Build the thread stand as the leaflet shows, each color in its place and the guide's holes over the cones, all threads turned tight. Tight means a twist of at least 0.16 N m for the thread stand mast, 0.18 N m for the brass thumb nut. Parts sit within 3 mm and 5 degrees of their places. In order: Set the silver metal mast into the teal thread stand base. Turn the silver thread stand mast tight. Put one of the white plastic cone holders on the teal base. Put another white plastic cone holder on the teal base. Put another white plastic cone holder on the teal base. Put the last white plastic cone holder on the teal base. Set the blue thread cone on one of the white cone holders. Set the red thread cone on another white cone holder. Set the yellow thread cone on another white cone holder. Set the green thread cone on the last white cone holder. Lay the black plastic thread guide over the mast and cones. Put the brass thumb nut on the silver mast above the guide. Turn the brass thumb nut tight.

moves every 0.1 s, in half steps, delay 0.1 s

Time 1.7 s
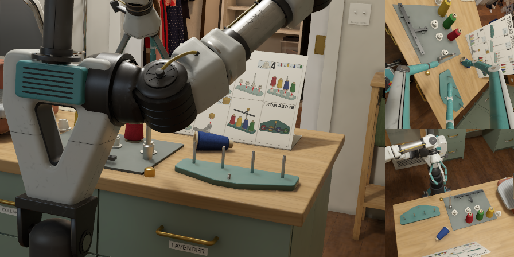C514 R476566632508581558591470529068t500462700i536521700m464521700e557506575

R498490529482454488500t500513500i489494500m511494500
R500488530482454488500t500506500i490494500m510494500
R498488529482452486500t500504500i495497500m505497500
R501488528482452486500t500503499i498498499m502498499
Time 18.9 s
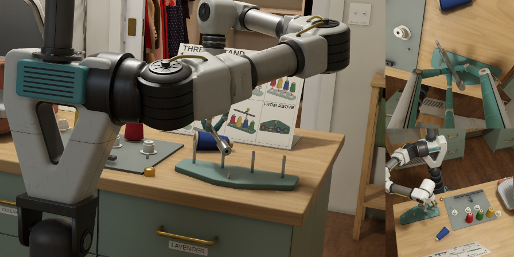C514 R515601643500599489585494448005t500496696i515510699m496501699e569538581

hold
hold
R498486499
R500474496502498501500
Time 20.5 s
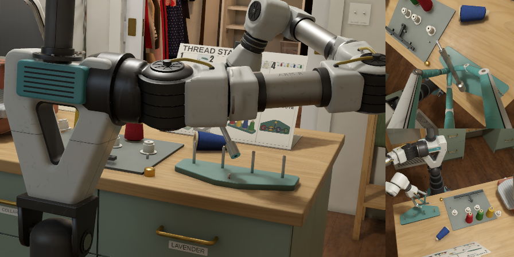C514 R520594632466591521589539476005t500496696i515510699m496501699e584551541

R522494459531478530500
R522494459533478531500
R522496459533478531500
R521496461533480531500
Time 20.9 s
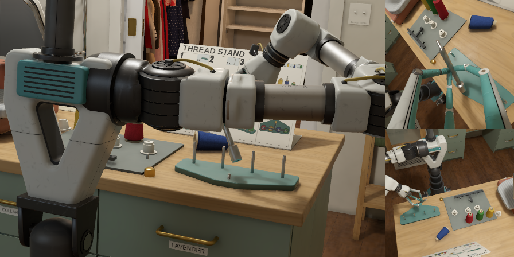C514 R522592627448580531583556495005t500496696i515510699m496501699e585556521

R521498461534480530500
R520498463534480530500
R520498463534478530500
R520498463532478529500
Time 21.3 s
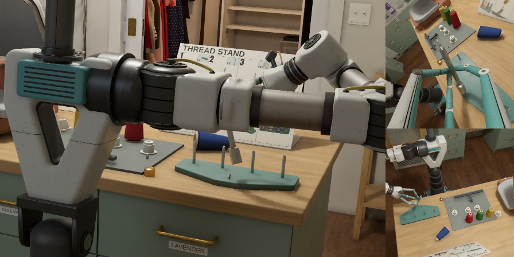C514 R525591621432563538572568515005t500496696i515511699m496501699e582558506

R520504467531480528500
R518514471528484524500
R511524479520488518500
R505528487512494511500i461474479
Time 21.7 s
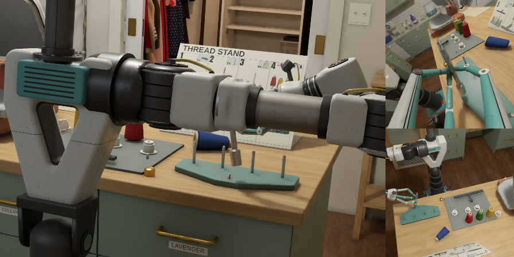C514 R527591616420546539559573534005t500496696i514511699m496501699e579559498

R499522493506496506500
hold
hold
hold
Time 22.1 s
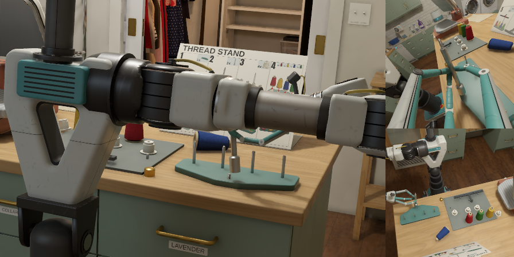C514 R528594614417539539554574540005t500496696i514511699m496501699e579559497

hold
R496498498502500501500
R498498499505500503500
R498500499506500506500
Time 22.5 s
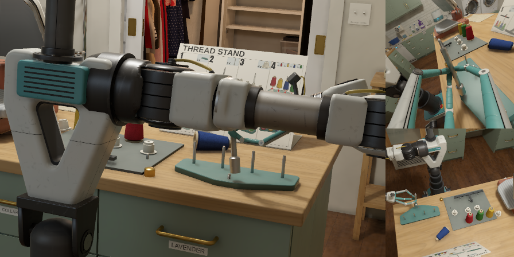C514 R528595614417539538554574540005t500496696i514511699m496501699e579559497

R499500497509500509500
R499502497508500511500
R497502496510500512500
R496502498510500512500
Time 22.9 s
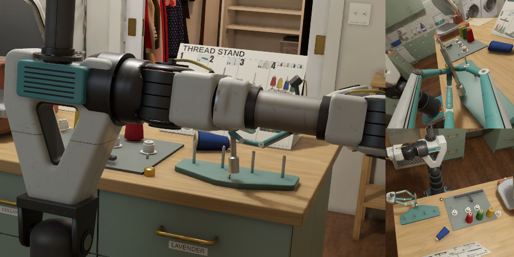C514 R528595614415534540551575543005t500496696i514511699m496501699e579559496

R496502498510500510500
R496502498509500509500
R496500498507500508500
hold
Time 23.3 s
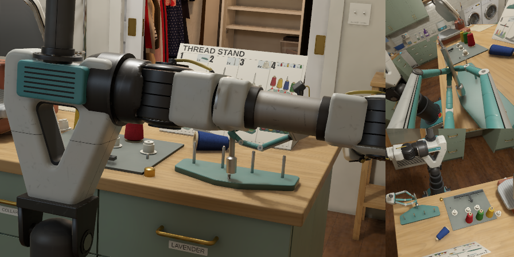C514 R528595614413527541546575547005t500496696i514511699m496501699e578559496

hold
hold
hold
R498498499503500499500i462473479
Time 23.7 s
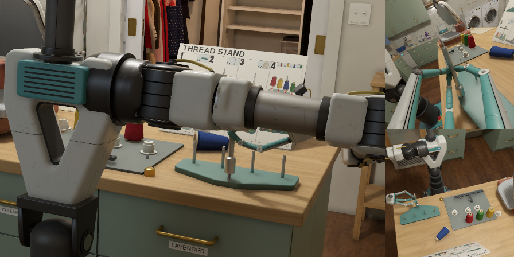C514 R528595614412524542544576548005t500496696i514512699m496501699e578559496

R498498499507500499500
R498498499509500500500
R496498498509500500500
R496498498
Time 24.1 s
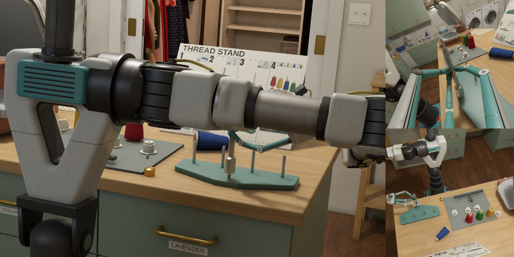C514 R528595614413523542544574550005t500496696i513512699m496501699e578559496

hold
hold
hold
hold
R496500498503500499500
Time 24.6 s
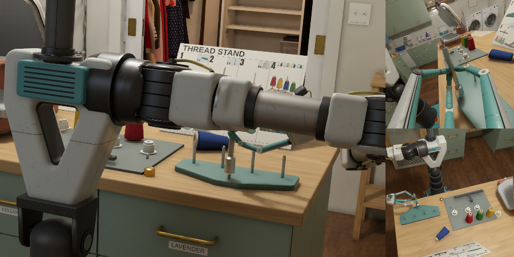C514 R528595614412522543544573552005t500496696i513512699m496501699e578559496

hold
R496502498504500500500
hold
hold
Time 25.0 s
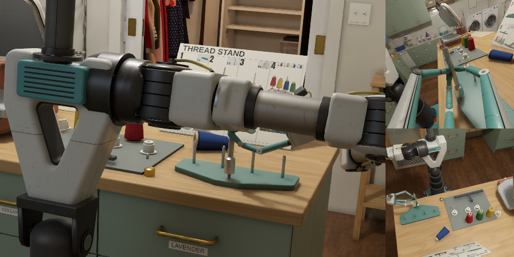C514 R528596614412522543544572553005t500496696i513512699m496501699e578559495

R497498501
hold
hold
hold
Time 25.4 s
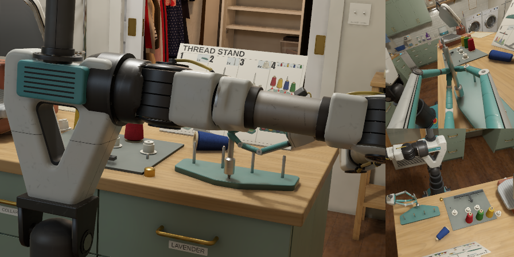C514 R528596615412521543544572554005t500496696i513512699m496501699e578560496

R498498499
R498500499
R497504501
R497506501
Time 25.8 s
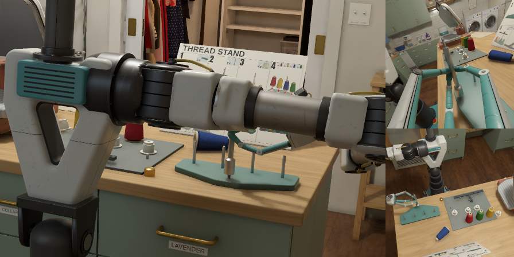C514 R528596615412521543544572554005t500496696i513512699m496500699e578560496

R497510501i463472479
R498512499
hold
Ri462474479m537482477
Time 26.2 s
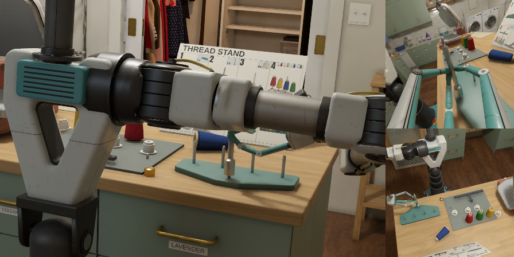C514 R528597615412521543544572554005t500495697i514510699m496499698e579560496

Ri462476479
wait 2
R498502499
R498498499
R498494499
R497492501i462475479
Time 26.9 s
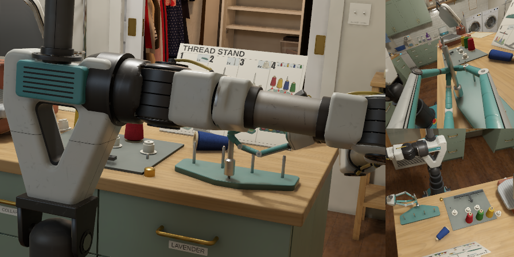C514 R528597615412521543544572554005t500494697i514510699m496499698e579560496

hold
hold
hold
hold
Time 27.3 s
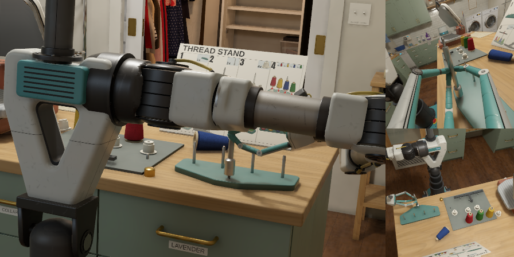C514 R528597615412521543544572553005t500495696i513511699m496499698e579560496

hold
R497494501
R497492501
hold
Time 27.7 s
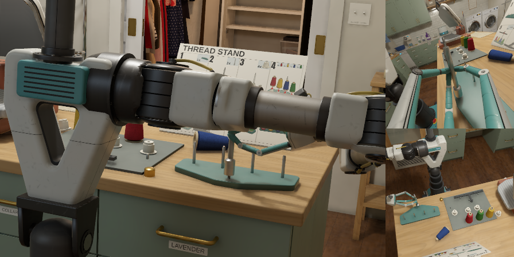C514 R528597615412521543544572554005t500495696i513511699m495499698e579560496

Ri464472479
hold
hold
R498494499501500498500t500525489i468473481m535484479
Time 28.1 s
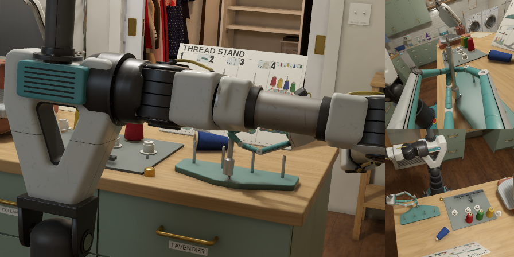C514 R528596615412521543544572554005t500495696i511512699m495499698e579560496

R498492499504500497500t500523490i470474483m533485481
R498490499505500498500t500522491i472475484m531486482e499506497
R496492498508500498500i473476485m530486483e499506497
R496496500508500498500t500521492m530487484e499506497
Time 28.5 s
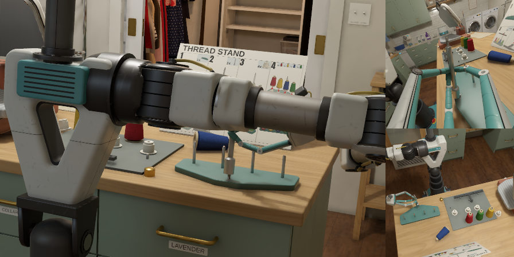C514 R528596615413521544545571554005t500495697i512512699m495499698e579560496

R497496501508500498500t500520492i474477486m529487484
R496498498508500498500m529487485
R498496499508500498500i475477486
R498496499508500498500m528488485
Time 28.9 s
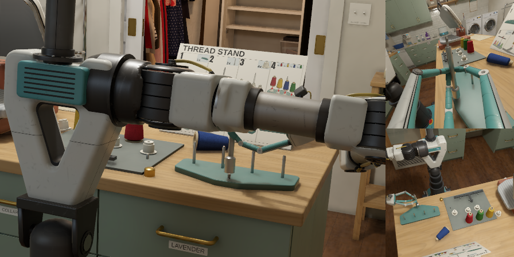C514 R528595616413521545545568557006t500495697i512512699m495499698e578560496

R498496499508500498500
hold
hold
R496498498501500498500t500519492
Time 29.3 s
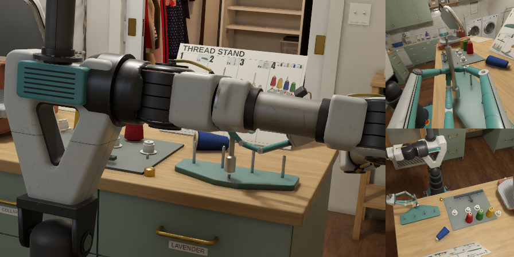C514 R528595616413520545546565560006t500495697i512512699m495499698e578560495

hold
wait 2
R496498498
R496500498
R495502497
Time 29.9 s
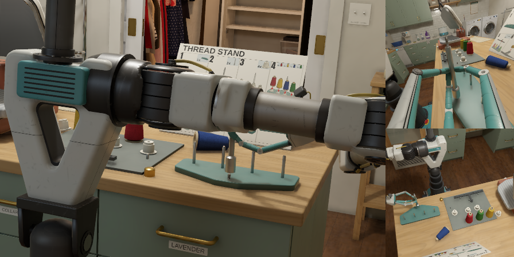C514 R528595616413520545547565560006t500495697i512512699m495499698e578560495

hold
R494500499
hold
hold
hold
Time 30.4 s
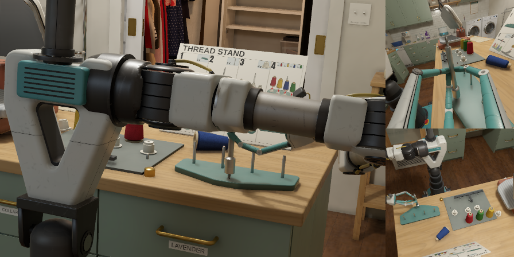C514 R528596616413520545547565560006t500495697i512512699m495499698e578560495

hold
R498500499
R498502499
R498504499
R496504498
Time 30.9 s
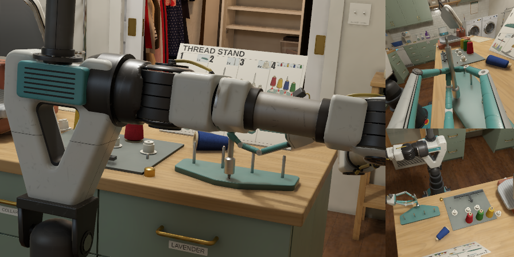C514 R528596616413520545547565560006t500495697i512512699m495499698e578560495

R496504498
R496504498
R497504496
R497504496
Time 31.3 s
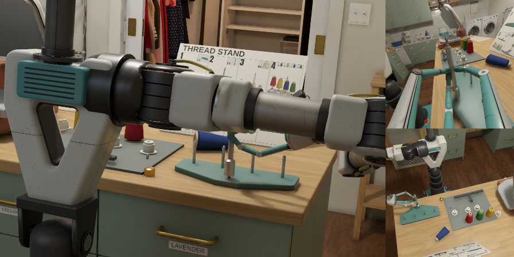C514 R528598616413520545547565560006t500495697i512512699m495499698e578560496

R498502495
R498502495
hold
R496496500i475478487
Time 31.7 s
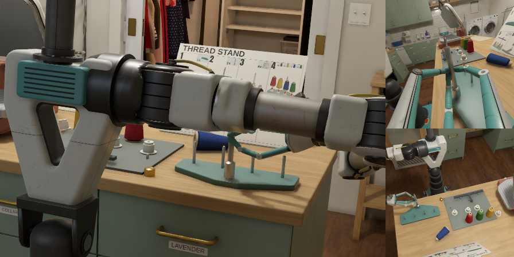C514 R528599615413520545546565560006t500494697i512511699m495499698e578560495

R497496501
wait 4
Rt500513495i483486492m519492491
R497498501t500503499i496497499m505498498
Rt500499500i501500500m499500500
Rt500499500i501500500m499501500
Rt500499500i502500500m499502500
Rt500499500i502501500m499502500
Rt500493500i506502500m493507500
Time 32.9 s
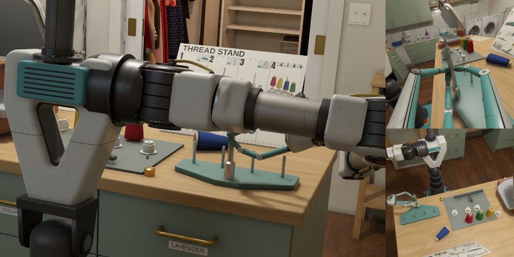C514 R528599615413520545547565560012t500491698i514513699m492499699e578560495

Rt500485501i509503500m485514500
Ri507501500m485516500
Rt500494501i503499500m489513500
Rt500499501i499497500m494509500
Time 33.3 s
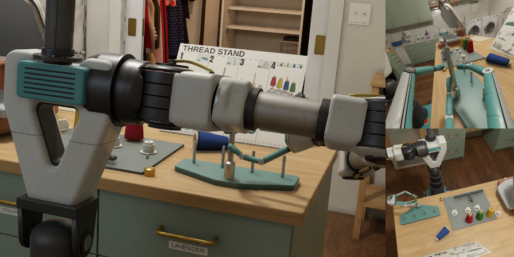C514 R528599615413520545547565560039t500477699i523515699m476512699e578560495

Ri498498500m498505501
Rm501503501
Ri499499500m503501501
Rm504500500
Rm505499500
Rm506499500
R498494499m506498500
R506488494m507498500
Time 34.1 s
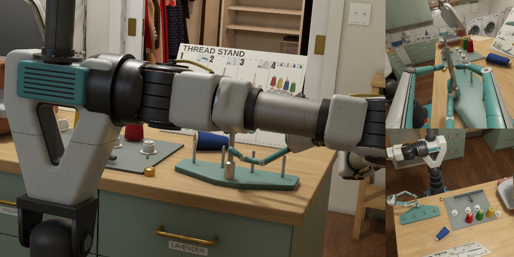C514 R528599615413520545547565560039t500476700i521512699m474516700e578560495

R519476490501500498500m507498499
R538456484500496491500m507498499
R550442483500492484500
R546440491499486472500m500499500
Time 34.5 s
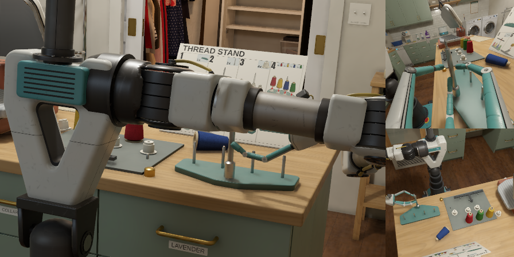C514 R531596614413521545547564561034t500476700i521512699m481513699e578560494

R534448500497482464500m497500500
R521454511496480457500
R517458516495478454500
R513460518496478452500
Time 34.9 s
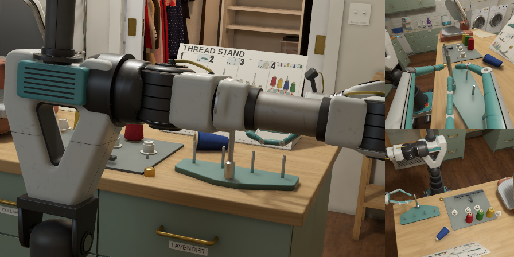C514 R537589613415536538552557564034t500476700i521512699m480512699e579559497

R511460517495478454500
R507462517497478455500
R500462516497478455500
R495462513498478453500
